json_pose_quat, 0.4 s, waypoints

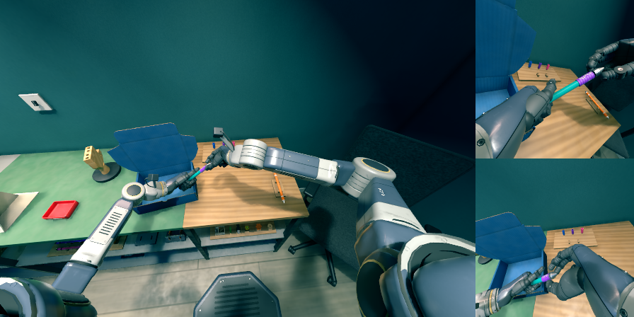R 501 68 1023, -2 73 -68, 96 -18 -23, 18, tips 15 30 124, 24 64 126, 6 64 126, -10 40 66, -22 39 59. L 481 120 904, -19 -85 -49, -98 18 7, 0, tips 54 -100 78, 23 -46 57, 6 -43 52, -12 -41 47, -28 -38 49. Base. Head -5 48. Camera 112 -6 1484, 67 -6 -74, -9 -100 0
{"right": {"position": [0.501, 0.068, 1.023], "rotation": [0.326, -0.733, -0.551, -0.229], "gripper": 0.018, "thumb": [0.015, 0.030, 0.124], "index": [0.024, 0.064, 0.126], "middle": [0.006, 0.064, 0.126], "ring": [-0.010, 0.040, 0.066], "little": [-0.022, 0.039, 0.059]}, "left": {"position": [0.481, 0.120, 0.904], "rotation": [0.406, 0.568, -0.651, 0.298], "gripper": 0.000, "thumb": [0.054, -0.100, 0.078], "index": [0.023, -0.046, 0.057], "middle": [0.006, -0.043, 0.052], "ring": [-0.012, -0.041, 0.047], "little": [-0.028, -0.038, 0.049]}, "base": [0.000, 0.000, 0.000], "head": [-0.088, 0.837]}

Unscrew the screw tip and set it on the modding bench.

{"right": {"position": [0.502, 0.069, 1.022], "rotation": [0.388, -0.896, -0.204, -0.078], "middle": [0.006, 0.063, 0.126], "little": [-0.021, 0.039, 0.058]}, "left": {"position": [0.482, 0.121, 0.904], "rotation": [0.409, 0.566, -0.650, 0.302], "index": [0.023, -0.048, 0.056], "middle": [0.006, -0.046, 0.052], "ring": [-0.012, -0.043, 0.046], "little": [-0.028, -0.039, 0.048]}, "head": [-0.087, 0.836]}
